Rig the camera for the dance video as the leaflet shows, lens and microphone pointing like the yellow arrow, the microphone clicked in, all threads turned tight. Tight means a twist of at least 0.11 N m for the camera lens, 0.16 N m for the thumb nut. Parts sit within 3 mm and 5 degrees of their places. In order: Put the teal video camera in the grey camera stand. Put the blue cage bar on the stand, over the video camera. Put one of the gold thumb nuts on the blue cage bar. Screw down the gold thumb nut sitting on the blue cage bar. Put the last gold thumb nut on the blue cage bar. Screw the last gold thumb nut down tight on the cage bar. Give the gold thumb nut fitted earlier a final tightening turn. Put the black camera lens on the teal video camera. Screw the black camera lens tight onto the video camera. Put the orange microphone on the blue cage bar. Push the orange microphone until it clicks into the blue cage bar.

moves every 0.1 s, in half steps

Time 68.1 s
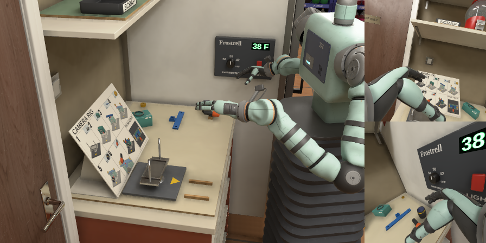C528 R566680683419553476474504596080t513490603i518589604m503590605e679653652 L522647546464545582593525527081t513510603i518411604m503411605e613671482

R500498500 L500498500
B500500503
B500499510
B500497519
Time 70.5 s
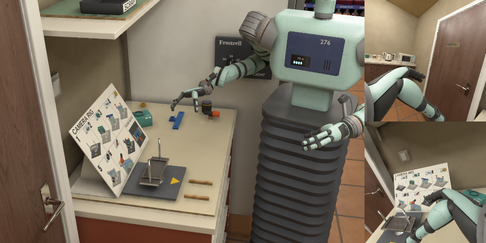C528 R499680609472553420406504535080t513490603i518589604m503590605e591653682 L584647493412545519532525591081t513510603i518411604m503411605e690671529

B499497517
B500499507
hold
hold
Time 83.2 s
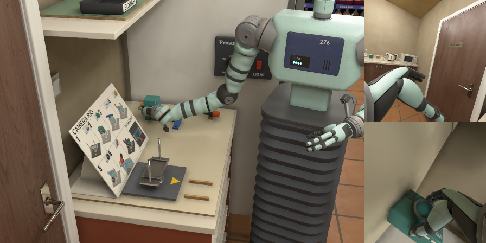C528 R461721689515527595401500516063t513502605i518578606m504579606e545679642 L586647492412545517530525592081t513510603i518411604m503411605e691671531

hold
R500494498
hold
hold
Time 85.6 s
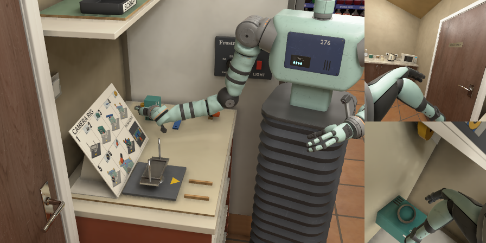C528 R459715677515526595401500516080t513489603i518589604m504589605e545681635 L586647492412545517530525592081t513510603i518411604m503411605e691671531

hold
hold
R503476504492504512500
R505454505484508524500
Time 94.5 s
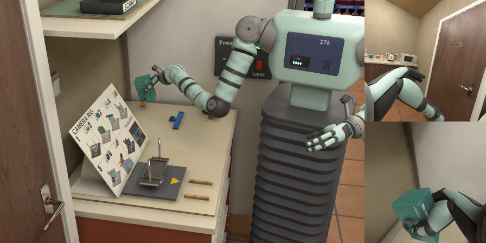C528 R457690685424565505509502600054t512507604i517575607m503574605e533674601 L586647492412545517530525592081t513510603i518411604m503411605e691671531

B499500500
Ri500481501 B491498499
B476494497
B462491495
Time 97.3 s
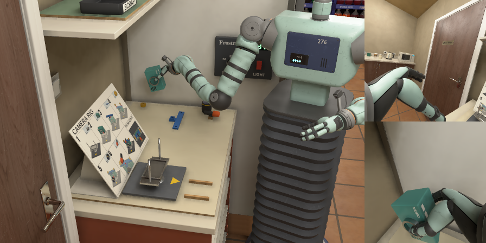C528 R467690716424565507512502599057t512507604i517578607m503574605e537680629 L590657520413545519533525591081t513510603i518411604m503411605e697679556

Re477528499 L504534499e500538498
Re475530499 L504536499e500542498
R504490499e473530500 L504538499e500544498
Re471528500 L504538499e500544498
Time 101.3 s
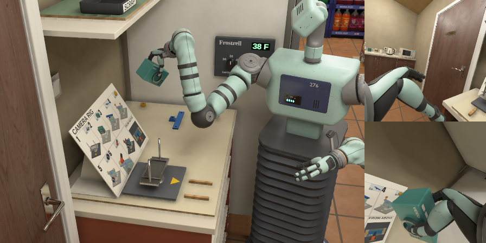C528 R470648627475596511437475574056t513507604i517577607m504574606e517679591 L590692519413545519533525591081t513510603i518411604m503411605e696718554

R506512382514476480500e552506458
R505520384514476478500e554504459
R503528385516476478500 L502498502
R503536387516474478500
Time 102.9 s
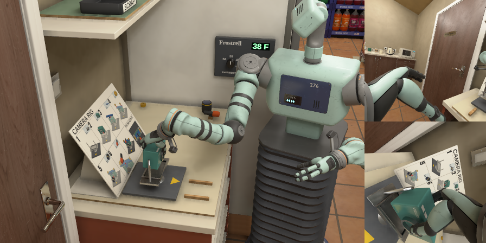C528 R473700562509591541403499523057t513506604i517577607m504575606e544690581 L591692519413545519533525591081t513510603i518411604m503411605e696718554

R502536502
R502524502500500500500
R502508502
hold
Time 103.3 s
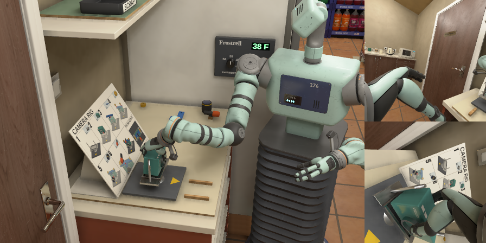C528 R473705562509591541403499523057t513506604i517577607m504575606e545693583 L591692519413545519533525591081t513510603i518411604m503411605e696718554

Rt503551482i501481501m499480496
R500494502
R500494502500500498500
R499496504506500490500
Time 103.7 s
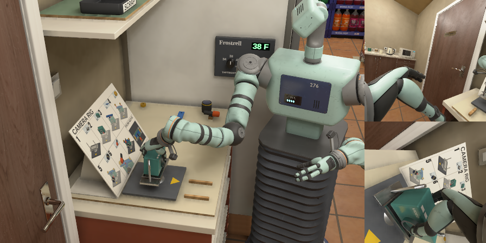C528 R473706562510590542403500523057t512506604i518577607m503575606e545693583 L591692519413545519533525591081t513510603i518411604m503411605e696718554

R497498505511502485500
R499502504510502490500
R501504504
R501504504
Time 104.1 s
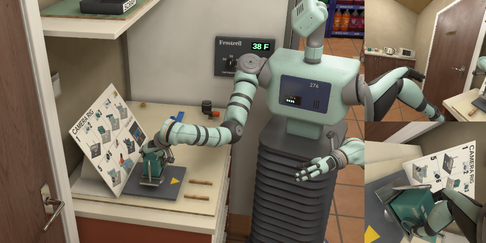C528 R472707563516587547403505524057t512506604i518577607m503575606e543690582 L591692519413545519533525591081t513510603i518411604m503411605e696718554

R502504502
R502506502
R503508503
hold
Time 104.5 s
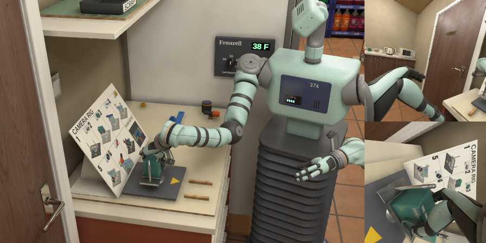C528 R472709563516587546403505524057t512506604i518577607m503575606e543691582 L591692519413545519533525591081t513510603i518411604m503411605e696718554

hold
hold
R500496500500500500500
hold
hold
hold
R500494502500500500500t506551481
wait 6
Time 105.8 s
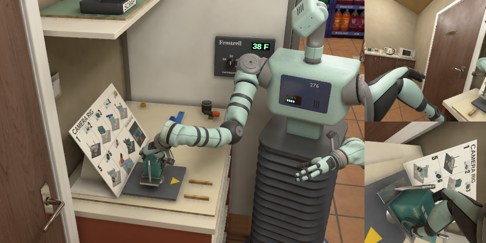C528 R472709563516588546403505524057t512506604i518577607m503575606e543691582 L591692519413545519533525591081t513510603i518411604m503411605e696718554

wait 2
R501500504t503531495i499489501m500488499
R501502506502500498500t500503500i500499500m500499500
Rt500499500i500501500m500501500
Rt500499500i501502500m500502500
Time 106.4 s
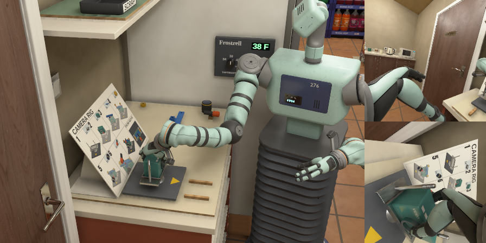C528 R472709563516587546403505524061t512503604i518579607m504576606e543691582 L591692519413545519533525591081t513510603i518411604m503411605e696718554

Rt500499500i500502500m500502500
R502500502t500499500i500501500m500503500
Rt500493499i500503499m500507500
R504496499t501485498i500505499m500512500
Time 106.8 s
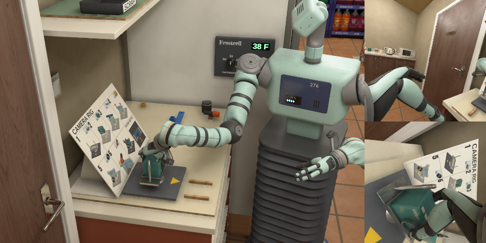C528 R472709563517587546403505525070t512499604i518583606m503581606e542691582 L591692519413545519533525591081t513510603i518411604m503411605e696718554

R502478491t501484497i500506498
R498458482t501492499i500507498m500507499
R497444478t500499500
R498436480t500502501i500501499
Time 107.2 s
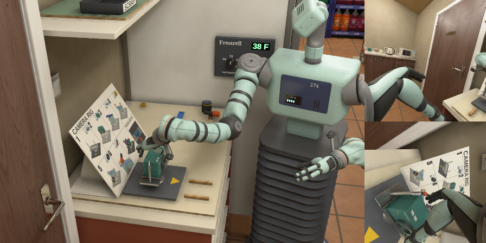C528 R472700559517587546403506524080t513488602i518590604m503590605e541685579 L591692519413545519533525591081t513510603i518411604m503411605e696718554

R497434486t500502501
R498438492
R499452496
R500468500
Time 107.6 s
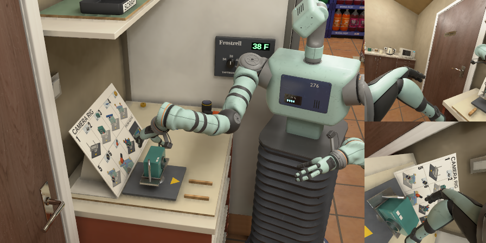C528 R471689556517587546403506524080t513489603i517586605m503590605e539676576 L591692519413545519533525591081t513510603i518411604m503411605e696718554

R500482502
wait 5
R501498504
hold
hold
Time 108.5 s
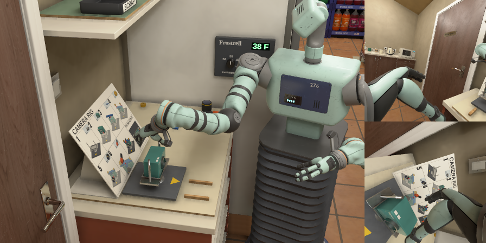C528 R471688557517587546403506524080t513489603i517586605m503590605e539675575 L591692519413545519533525591081t513510603i518411604m503411605e696718554

R502496520499514506500t500503501i500499500m500497500
R504496538501530512500t500505501i500497500m500495500
R507496550500542516500m500495500
R509498559499550521500t500504501i500500499m500495500
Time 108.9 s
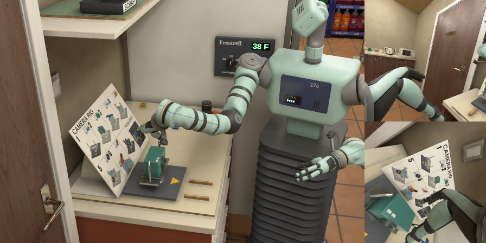C528 R472687563518589542410498543077t513493604i517580607m503586605e540676575 L591692519413545519533525591081t513510603i518411604m503411605e696718554

R511498567497552525500t500505500m500495500
R510498572496550528500t500504500i501503498
R511498575494550528500t500505501i500505499m500498500
R511500577492550528500t500518501i500494501m500494500e507528511
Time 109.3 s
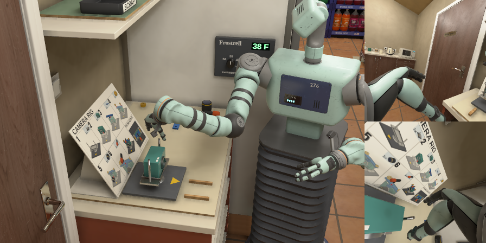C528 R474688578515594532435485574069t513498605i518580607m503581605e543681576 L591692519413545519533525591081t513510603i518411604m503411605e696718554

R514500579490550529500t499500500i500503498m500499500e500532516
R514502581488550527500t500497499e498532519
R513502585485548526500i500504498e496528517
R514504589485548526500i500501499e495522515
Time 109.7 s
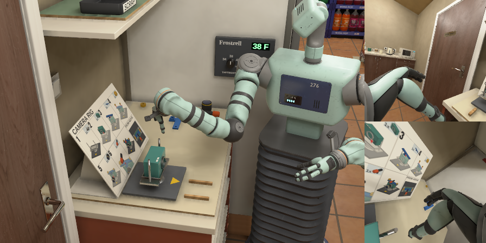C528 R476689595504598519471483594068t513500605i517581605m504580605e543688580 L591692519413545519533525591081t513510603i518411604m503411605e696718554

R514506591485550524500m500501500e496512509
R515508595482552520500
R516510599481552517500
R515512603482554512500
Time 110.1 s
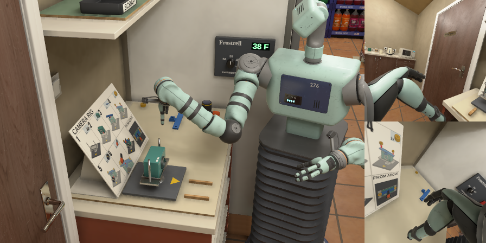C528 R479691615492600506511495599069t513498604i517580605m503580605e541690582 L591692519413545519533525591081t513510603i518411604m503411605e696718554

R514514606483556508500
R514516606484556504500
R514520606487556497500
R514524606488556494500
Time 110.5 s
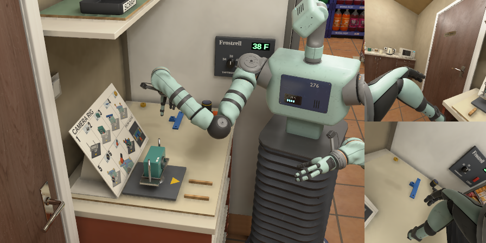C528 R482695638490600497552507585069t513498604i517580605m503581605e530686585 L591692519413545519533525591081t513510603i518411604m503411605e696718554

R513528604492556492500
R514530599495556489500
R513532593497556486500
R512536590499556488500e433466556
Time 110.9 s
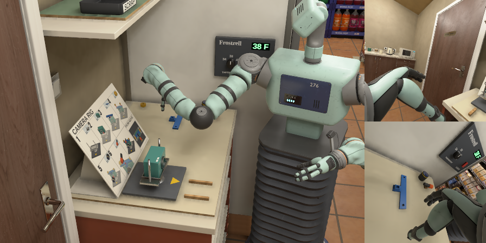C528 R485703659497600495583505555069t513498604i517580605m503581605e514681596 L591692519413545519533525591081t513510603i518411604m503411605e696718554

R511540586504556489500e438464561
R512544581504556491500
R513548575505556497500
R511548567506552501500
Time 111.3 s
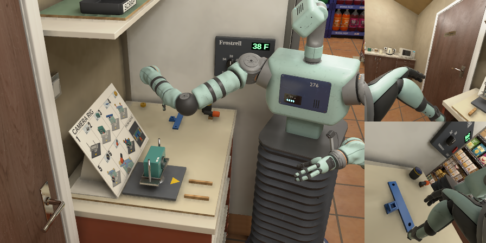C528 R487713677503600497599498515069t513498604i517580605m503581605e502675611 L591692520413545519533525591081t513510603i518411604m503411605e696718554

R510542553505544503500
R509534541505536503500
R507524529505526503500
R504516518503518503500
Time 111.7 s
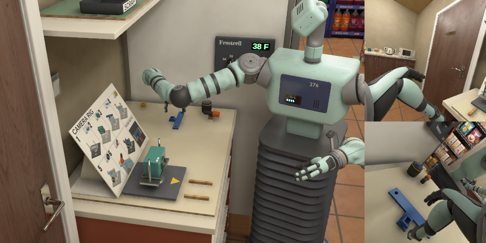C528 R489722687501600500599499486069t513498604i517580605m503581605e497673623 L590692520413545519533525591081t513510603i518411604m503411605e696718554

R504506509
R503498503500502502500
hold
hold
hold
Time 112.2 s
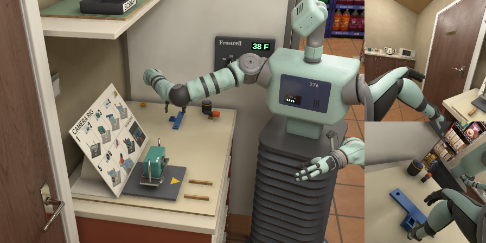C528 R489723688500600500598500482069t513498604i517580605m503581605e496673625 L590692520413545519533525591081t513510603i518411604m503411605e696718554

hold
hold
R504496499
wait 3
R506514499
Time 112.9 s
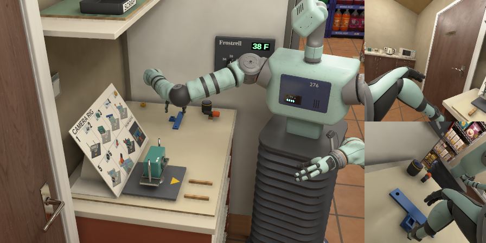C528 R489723687500600500598500482069t513498604i517580605m503581605e496673625 L590692519413545519533525591081t513510603i518411604m503411605e696718554

R508530498
R506532499
R502528500
R502522500
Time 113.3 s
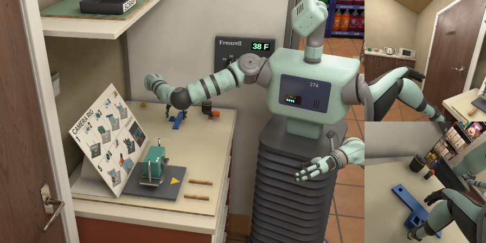C528 R490730687500600500598500482069t513498604i517580605m503581605e497676625 L590692520413545519533525591081t513510603i518411604m503411605e696718554

R502518502
Re503514503
hold
hold
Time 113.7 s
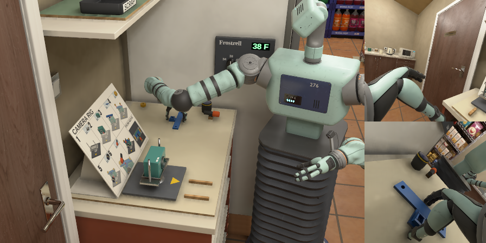C528 R490733687500600500598500482069t513498604i517580605m503580605e498679625 L591692519413545519533525591081t513510603i518411604m503411605e696718554

R502498500
Rt500503500i500497500m500497500
Rt500509500i500491500m500491500
Rt500512500i500488500m500487500
Rt500508500i500495500m500496500
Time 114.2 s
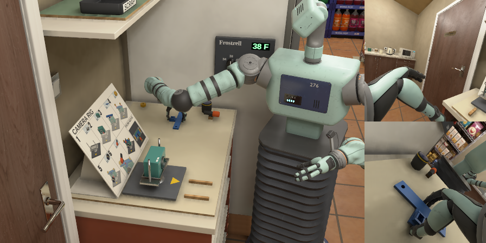C528 R490733687500600500598500482057t513504604i517573605m504574605e498679625 L591692519413545519533525591081t513510603i518411604m503411605e696718554

Rt501516499i500492500m500497500
Rt501527497i500485500m500494500
Rt502529496i500482499m500493499
R502488502t502531494i500478497m500488499
R502474502i499477497m500487499
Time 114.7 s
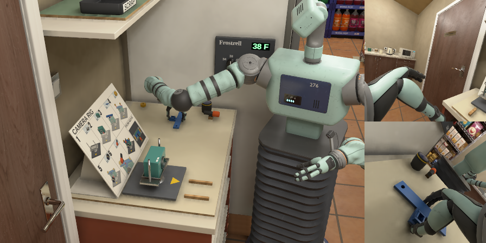C528 R489732687500600500598500482054t513507605i518573605m504574605e498678625 L590692520413545519533525591081t513510603i518411604m503411605e696718554

R504462501
R504456501i499478497
R502462502
R502474502
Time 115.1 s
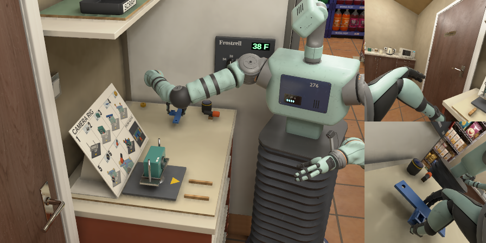C528 R490724687500600500598500482054t513507605i517573605m503573605e497674624 L591692519413545519533525591081t513510603i518411604m503411605e696718554

R502486500
hold
hold
R502478489500488500500
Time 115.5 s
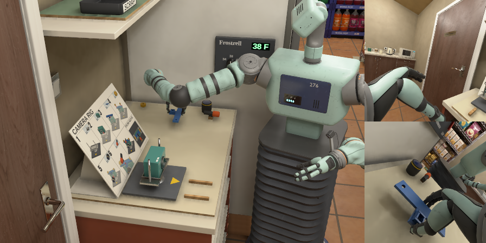C528 R489723687500600500599500483054t513507605i517573605m503573605e497673624 L590692520413545519533525591081t513510603i518411604m503411605e696718554

R501458477500476500500
R499440461500462500500
R497426449500452500500e526492426
R497422439500446498500
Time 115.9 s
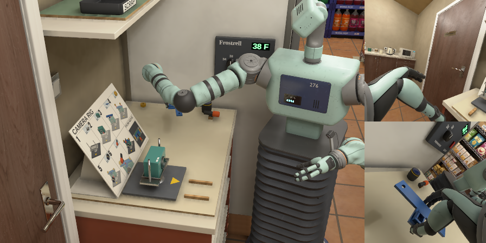C528 R488709677500600500599500515054t513507605i517573605m503573605e501673611 L590692519413545519533525591081t513510603i518411604m503411605e696718554

R497424433500442498500
R496428427500442498500
R495434423500442498500
R494440419500442500500
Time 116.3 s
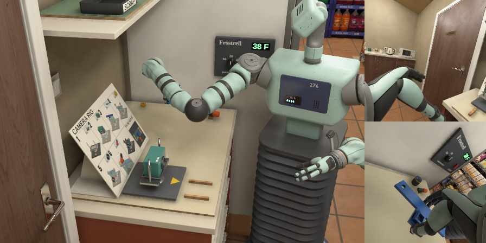C528 R487694660500600501582500557054t513507605i517573605m503573605e512674595 L590692519413545519533525591081t513510603i518411604m503411605e696718554

R493446415500442500500e560514448
R493452413500442498500
R492458412500442498500
R492464410500442498500
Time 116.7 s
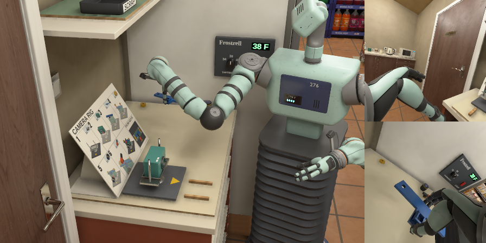C528 R485684641500600501549499587054t513506605i517573605m503573605e525677584 L591692519413545519533525591081t513510603i518411604m503411605e696718554

R491468408500442500500
R491474406500442500500
R493478407500442498500e552506476
R491482408498442498500e547510483
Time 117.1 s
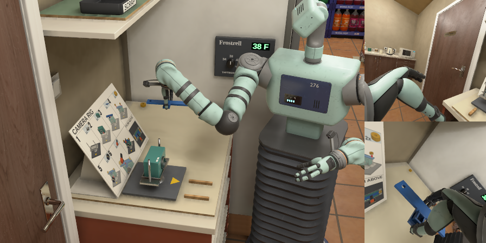C528 R483679619500600502506498600054t513506605i517573605m503573605e538678577 L591692519413545519533525591081t513510603i518411604m503411605e696718554

R490486408498442500500e537518492
R490492410498442500500e527528502
R490496412500442498500e516530509
R491498414500442498500e509530512
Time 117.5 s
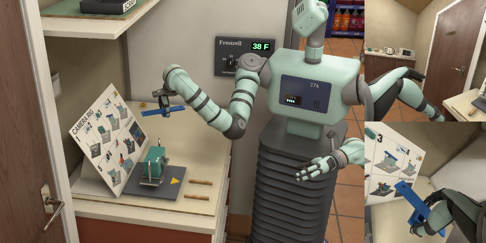C528 R481678598500600502462498592054t513506605i517573605m503573605e545683577 L591692519413545519533525591081t513510603i518411604m503411605e696718554

R491502416498442500500e504530516
R490506420498442500500e498530517
R491510424498442498500e492526518
R492512428498442498500e492524518
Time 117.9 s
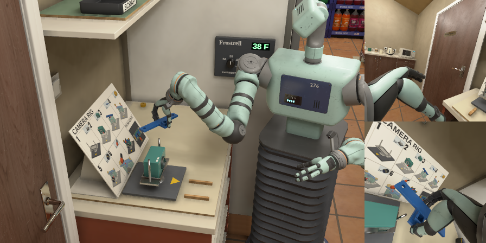C528 R479680580500600502425498566054t513506605i517573605m504573605e545690580 L591692519413545519533525591081t513510603i518411604m503411605e696718554

R491514432498442500500e499518513
R492518438498442500500e499518513
R494520444498446498500e494522518
R493528459498458498500e492524520
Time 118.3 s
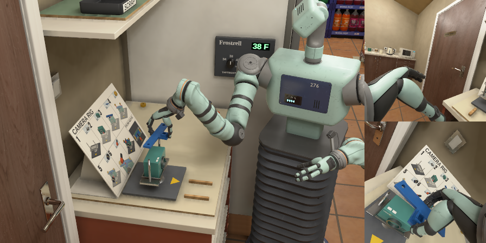C528 R478685566499600502404499530054t513506605i517573605m504573605e544694583 L591692519413545519533525591081t513510603i518411604m503411605e696718554

R495536477498472500500
R496536491498486500500
R496528501
R499514504e495512513
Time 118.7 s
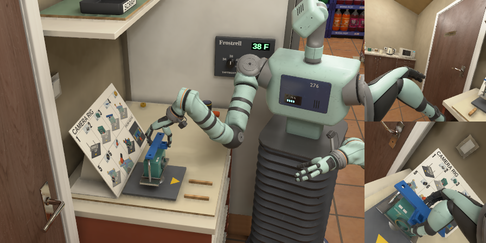C528 R477692563499600501402499520054t513506605i517573605m503573605e545699588 L591692519413545519533525591081t513510603i518411604m503411605e696718554

hold
hold
hold
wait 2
R498496502
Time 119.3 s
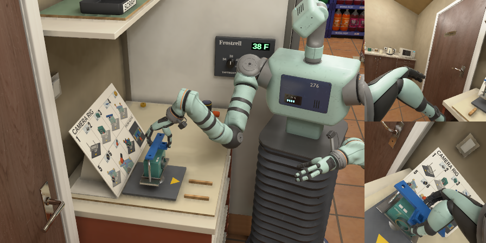C528 R477692564499600501402499521054t513506605i517573605m503573605e544700589 L591692519413545519533525591081t513510603i518411604m503411605e696718554

hold
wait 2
R499498504
R497502505500498500500
R495504507
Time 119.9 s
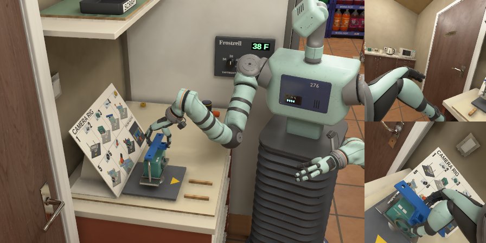C528 R476693564499600501402499520054t513506605i517573605m503573605e544700589 L591692519413545519533525591081t513510603i518411604m503411605e696718554

R495506507502500498500
R499506504
R501508504
R501508504
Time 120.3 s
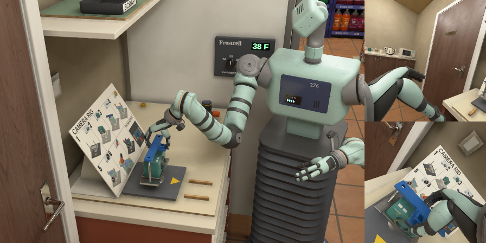C528 R476695565500600502402500520054t513506605i517573605m503573605e543701590 L591692519413545519533525591081t513510603i518411604m503411605e696718554

R500506502
R500508502
R500508502
R500508502
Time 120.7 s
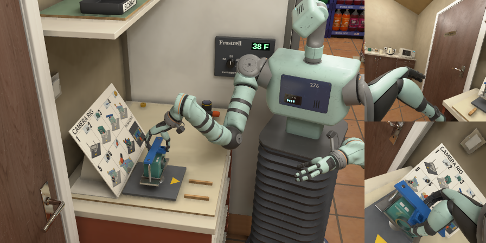C528 R476698565500600502402500520054t513506605i517573605m504573605e544703591 L591692519413545519533525591081t513510603i518411604m503411605e696718554

R500508502
R502508502
R502506502
R500506502
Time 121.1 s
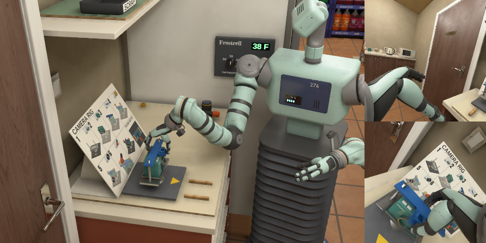C528 R476700565500600502402500520054t513506605i517573605m504573605e544704592 L591692519413545519533525591081t513510603i518411604m503411605e696718554

R501506504
hold
R500500502
hold
hold
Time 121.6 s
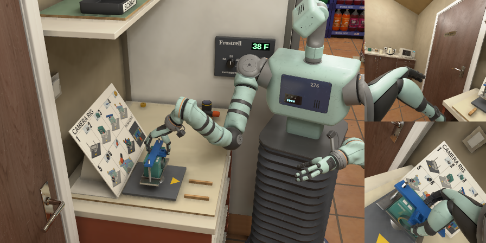C528 R476701565500600502402499520054t513506605i517573605m504573605e544705593 L591692519413544519533525591081t513510603i518411604m503411605e696718554

Rt500516498i500489499m500494499
Rt500501500i500500501m500500501
Rt500499500i500501500m500501500
R501496504t500499500i500502500m500502500
R499482504t500499500i500502500m500503500
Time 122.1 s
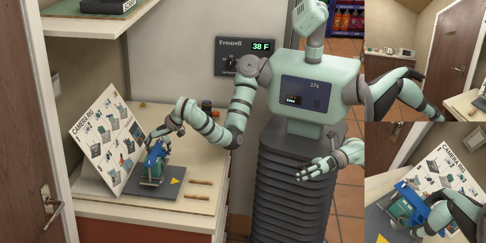C528 R476700565500600502402500520059t513503604i517574605m503575605e544705593 L591692519413545519533525591081t513510603i518411604m503411605e696718554

R498462502t500499500i500503500m500503500
R500452502t500492500i500508500m500508500
R502452502t500493500
R502460502t500495500i500504500m500504500
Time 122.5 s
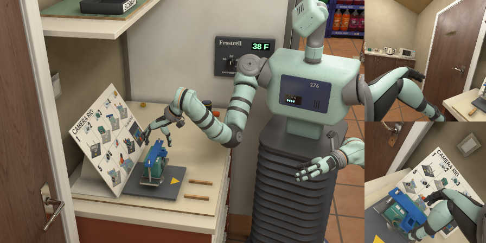C528 R476691565500600502402500520072t513497604i518582606m503582605e543699588 L591692519413545519533525591081t513510603i518411604m503411605e696718554

R500472502
R500486502
R501494504t500501500
hold
